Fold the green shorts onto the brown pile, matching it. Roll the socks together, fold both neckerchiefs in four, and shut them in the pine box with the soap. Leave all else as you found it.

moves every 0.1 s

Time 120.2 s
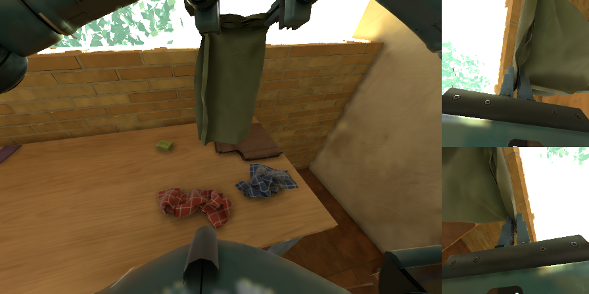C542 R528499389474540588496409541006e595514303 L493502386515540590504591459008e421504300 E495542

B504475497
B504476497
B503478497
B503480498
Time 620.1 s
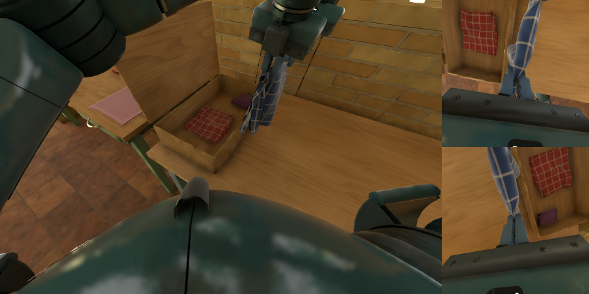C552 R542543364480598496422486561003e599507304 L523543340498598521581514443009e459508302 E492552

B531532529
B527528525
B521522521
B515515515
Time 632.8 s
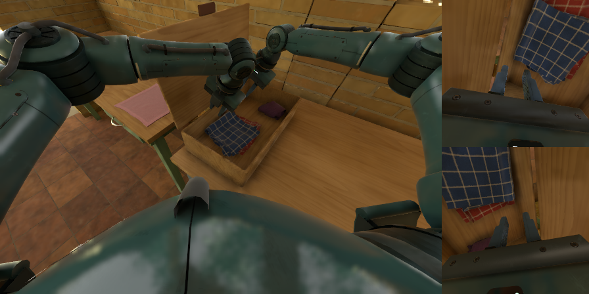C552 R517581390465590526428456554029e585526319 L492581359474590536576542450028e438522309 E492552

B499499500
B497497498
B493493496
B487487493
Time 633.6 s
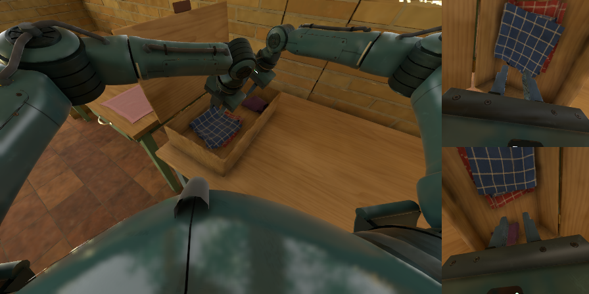C552 R517581390465590526428456554029e583526321 L492581359474590536576542450028e436522310 E492552

B466467482
B464466482
B463465481
B463464481
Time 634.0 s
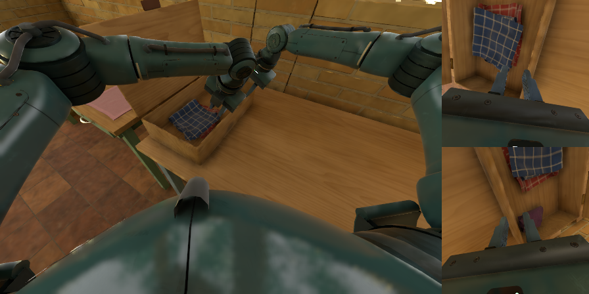C552 R517581390465590527428456554029e582526321 L492581359474590536576542450028e435522310 E492552

B464465481
B466467482
B469469484
B472473486
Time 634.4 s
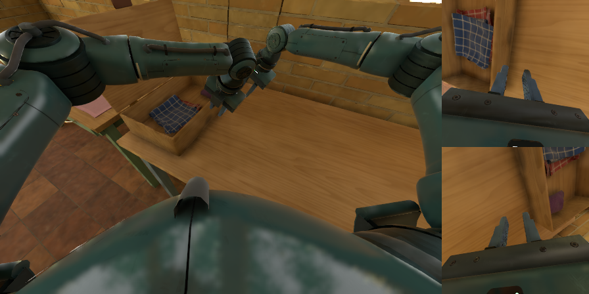C552 R517581390465590527428456554029e583526321 L492581359474590536576542450028e436522310 E492552

B476477488
B481481490
B486486492
B492491495
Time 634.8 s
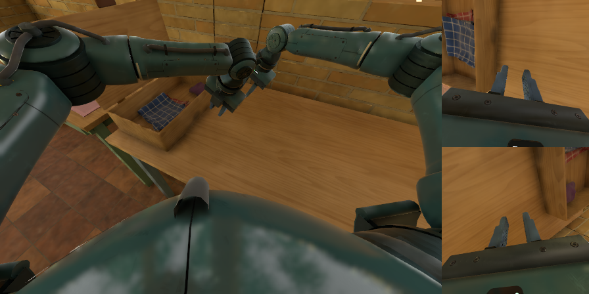C552 R517581390465590527428456554029e584526319 L492581359474590536576542450028e437522309 E492552

hold
B499497499
B497494498
B494488496
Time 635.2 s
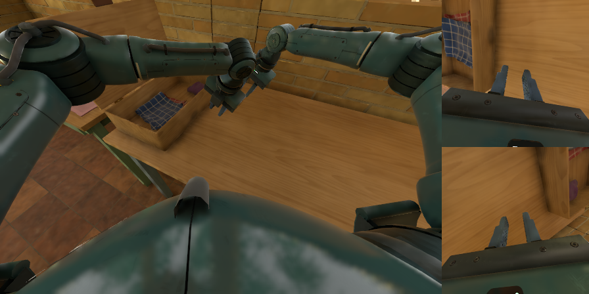C552 R517581390465590526428457554029e585526319 L492581359474590536576542450028e438522309 E492552

B492483494
B490479492
B488476490
B486473489
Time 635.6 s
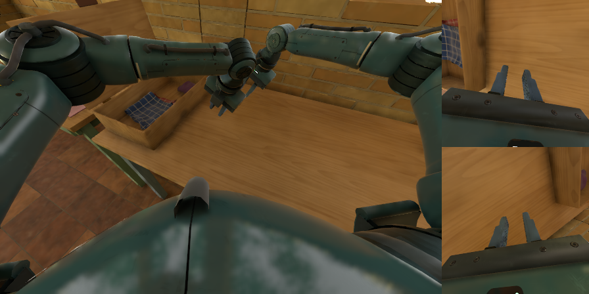C552 R517581390465590526428456554029e583526320 L492581359474590536576542450028e436522309 E492552

B485469488
B484467488
B483465487
B482464486
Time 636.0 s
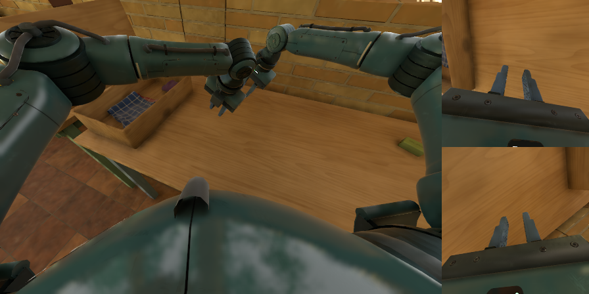C552 R517581390465590526428456554029e583526320 L492581359474590536576542450028e436522309 E492552

B481462486
B481462486
B482463486
B482464486
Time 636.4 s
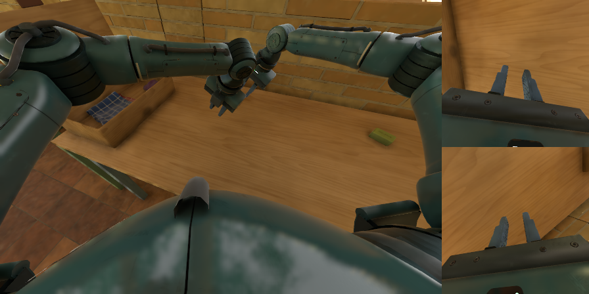C552 R517581390465590526428456554029e583526320 L492581359474590536576542450028e436522309 E492552

B483465486
B484467487
B485469488
B486472490
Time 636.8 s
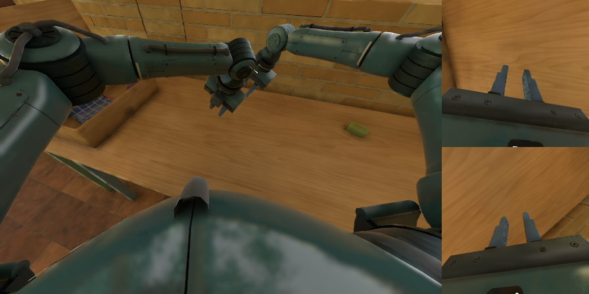C552 R517581390465590526428456554029e583526320 L492581359474590536576542450028e436522309 E492552

B488476491
B490480492
B492484494
B495489496
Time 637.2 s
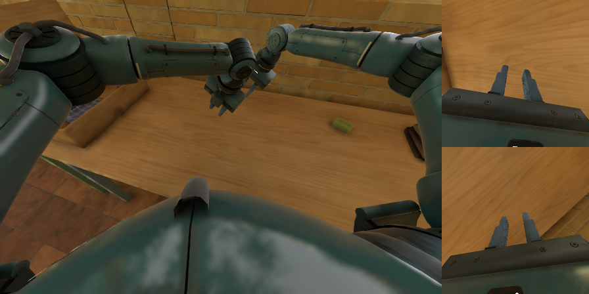C552 R517581390465590526428456554029e584526319 L492581359474590536576542450028e437522309 E492552

B497493497
hold
hold
hold
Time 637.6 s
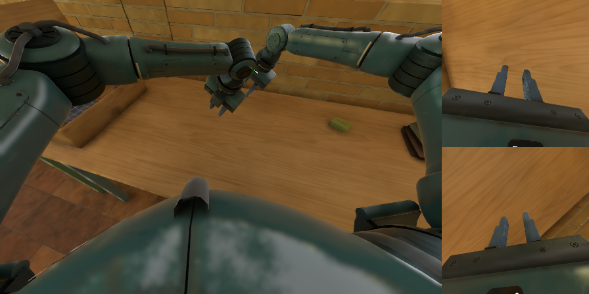C552 R517581390465590526428456554029e585526319 L492581359474590536576542450028e438522309 E492552

hold
hold
R501500500500500500505 L499500499
R508500499500501499500 L494500496500499499500
R517501498500501497511 L488500493500497498500
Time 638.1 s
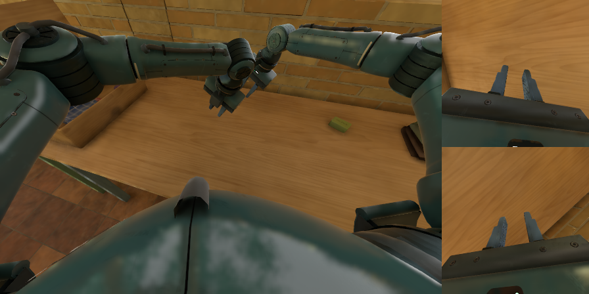C552 R518581390466590527428457555034e586526318 L491581359474590535576541450028e437522309 E492552

R527501497501502495500 L480500487501495497500
R536502496501503494513 L473501483501494496500
R544504494500504493500 L466501479501493495500
R550505494500504491515e522495485 L462501476501491494500e454497489
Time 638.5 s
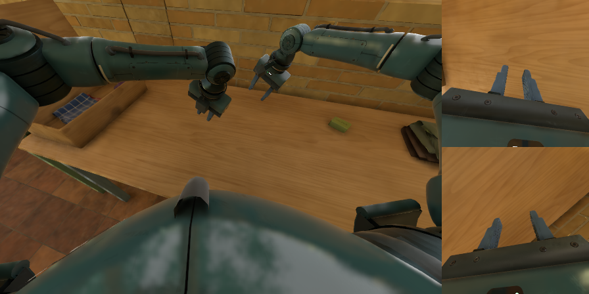C552 R533582389475592529427462557055e594525314 L480581352477591535583537458028e422522307 E492552

R553506494501504491500e522494484 L461502475501491494500e455498486
R552506494501504491514 L461502475500491494500e455500483
R552507494501504491500 L461502475500491494500e456502480
R552507494501504491515 L461502476501491494500e455503476
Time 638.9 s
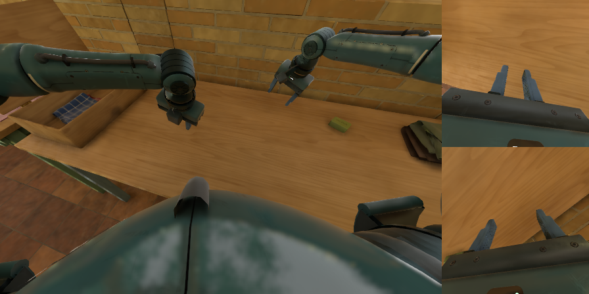C552 R556584387489594532426471561077e603524307 L463582341481592534591530470028e403521300 E492552

R552508493500505491500 L461503476501491494500e457504473
R552509494500505491514 L462503476501490494500e458505470
R551509494501504491500 L462503476501490494500e459506466
R551509494501504490500 L461504476500491494500e461508462
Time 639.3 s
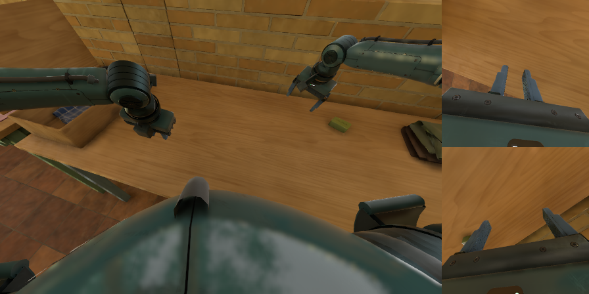C552 R578588384504594533427480566100e610525300 L446583330485593534596521484028e384524286 E492552

R550509493501504490500 L462504476500492494500e465507459
R551510494501504491500 L462505476501491494500
R551512494501505492500 L462507476501491494500
R550514494501505491500 L462508477501491495500
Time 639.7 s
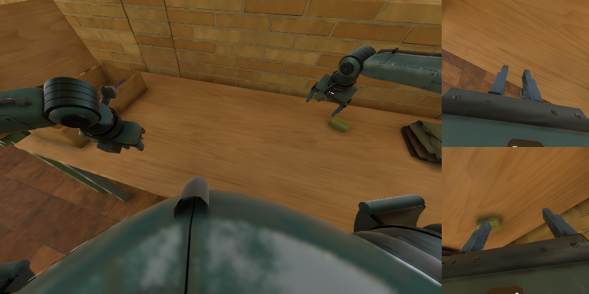C552 R600592382518592533430489570100e615527294 L430585320490594533599512497028e370528266 E492552

R550515494501504491500 L462509477501491495500
R549516494501504491500 L463510477501492494500
R545515494500504492500 L467509479501493495500
R538513495500503493500 L471508482500493496500
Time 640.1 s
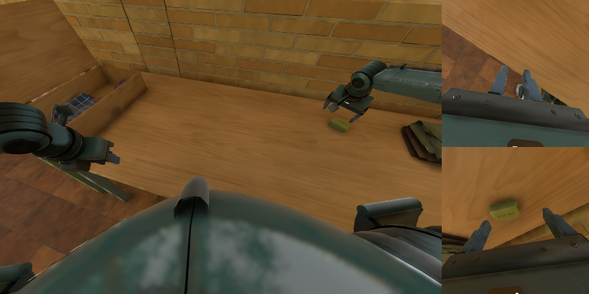C552 R621599379532589533433497574100e618530290 L415589310493594534600504509028e362533242 E492552

R529510497501502495500 L478507487500495497500
R520507498501502496500e500499499 L485505490500496498500
R510503498 L492503495500498499500
R502500500
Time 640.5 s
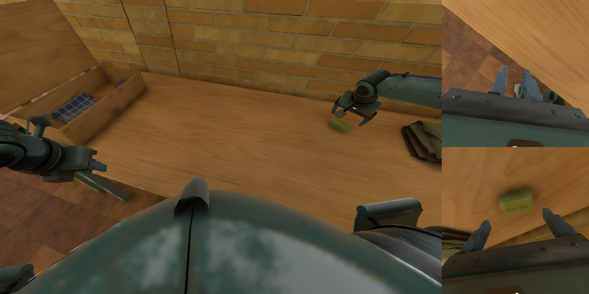C552 R630602378538586533435500576100e619531289 L408591306495594534599500515028e361534231 E492552

L500500500500500500500
hold
R500501500
R501504501
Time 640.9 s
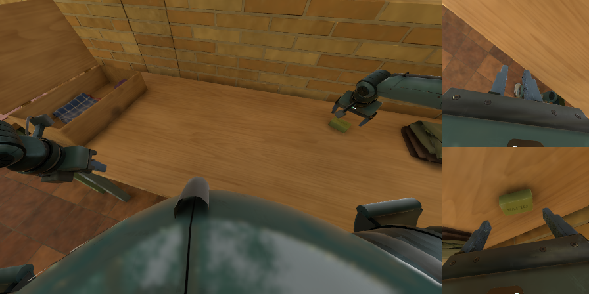C552 R630602378538586532435500576100e619531289 L408591306495594534599500515028e361534231 E492552

R502508503
R503513504
R505516505500499500500
R506518506
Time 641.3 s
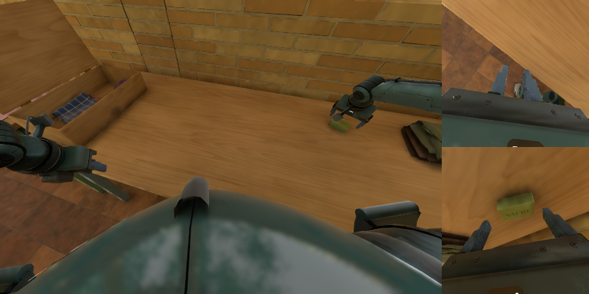C552 R632608380538587533435500576100e617532292 L408591306495594534599500515028e361534231 E492552

R506518507
R506519506
R505518506
R504514505
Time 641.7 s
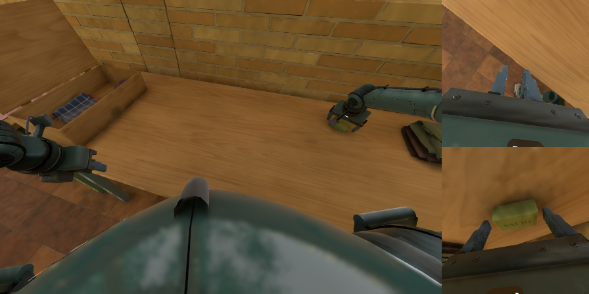C552 R634616383538587532435500576100e614536296 L408591306495594534599500515028e361534231 E492552

R503509503
R501505501
hold
hold
hold
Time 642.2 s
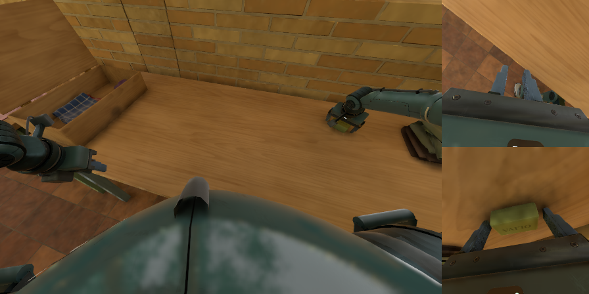C552 R635618383538587533435500576100e613537298 L408591306495594534599500515028e361534231 E492552

R501499500500500500495
hold
R500500500500500500495
hold
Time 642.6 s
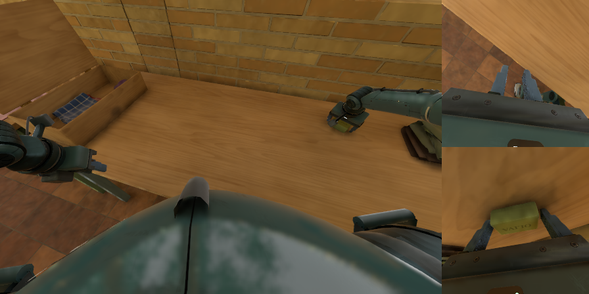C552 R635618383538587533435500576090e613537298 L408591306495594534599500515028e361534231 E492552

R500500500500500500495
hold
R500500500500500500495
hold
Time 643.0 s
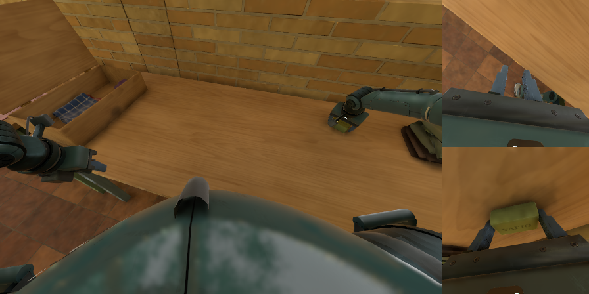C552 R635618383538587533435500576080e613537298 L408591306495594534599500515028e361534231 E492552

R500500500500500500495
hold
R500500500500500500495
hold
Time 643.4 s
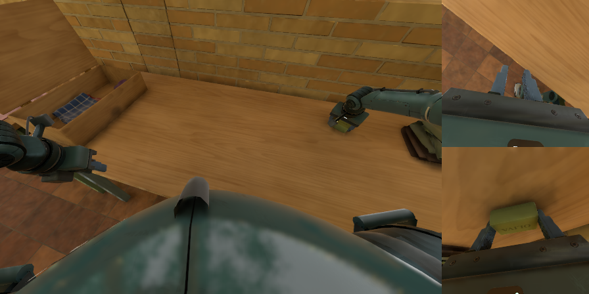C552 R635618383538587533435500576075e613537298 L408591306495594534599500515028e361534231 E492552

R500500500500500500495
hold
R500500500500500500504
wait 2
R499493500
R498484500
R495474499
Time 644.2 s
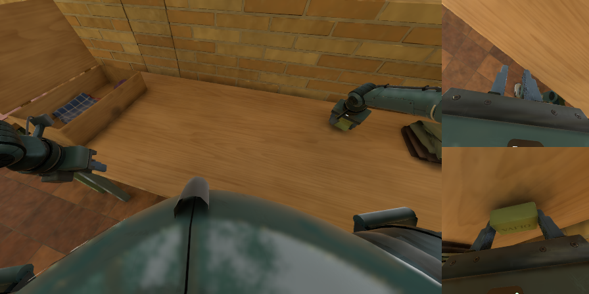C552 R634614383538587533434500575075e613536297 L408591306495594534599500515028e361534231 E492552

R491469498
R485469499500498500500e505485492
R478472499500496500500
R468477499500495500500
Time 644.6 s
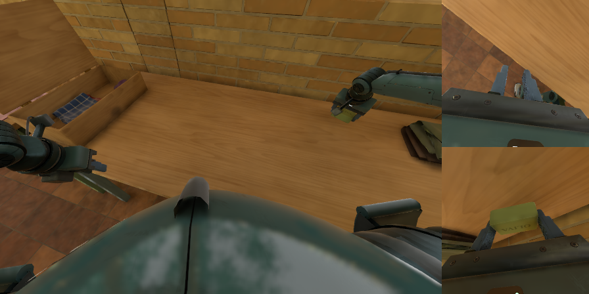C552 R627601383537586534432500573075e616531293 L408591306495594534599500515028e361534231 E492552

R460481499500495500500
R454483500500495500500
R450484500500495500500
R447485499500495500500
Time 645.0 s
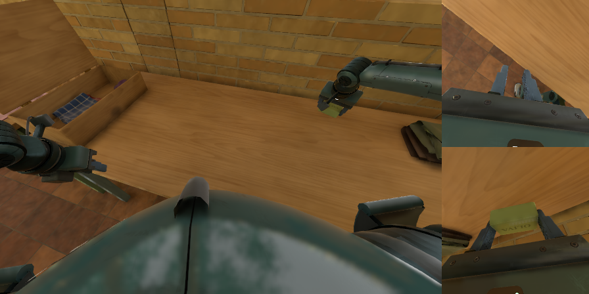C552 R606594382534586537426500568075e616528293 L408591306495594534599500515028e361534231 E492552

R447486499500495501500e490489512
R450486499499495501500
R453486499499495500500
R454486499500495500500
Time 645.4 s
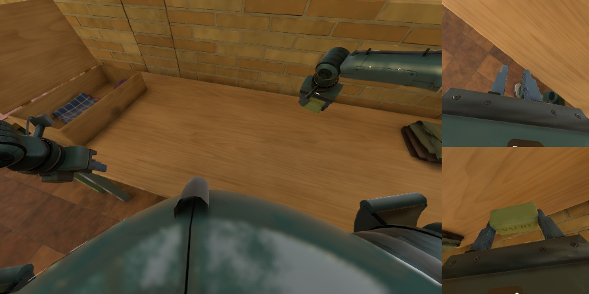C552 R585588381531587539421500562075e611524299 L408591306495594534599500515028e361534231 E492552

R454486500500495500500
R454487499500495500500
R455488499500495500500e481489516
R458489499500495500500
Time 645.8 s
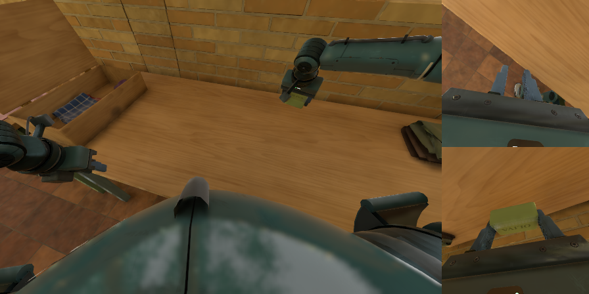C552 R565582381528586542417500556075e604520305 L408591306495594534599500515028e361534231 E492552

R464490499500496500500
R473494499500497501500
R481496499
R490498500500499500500
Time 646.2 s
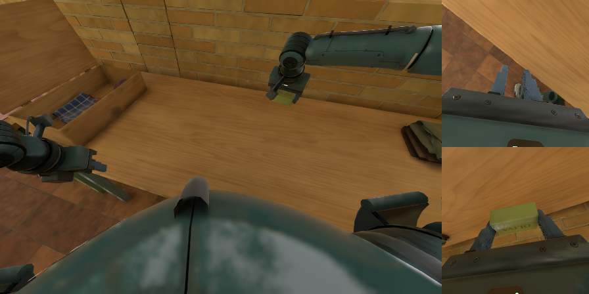C552 R555580380526587542415500553075e598518310 L408591306495594534599500515028e361534231 E492552

hold
hold
hold
B501501501
B502504503
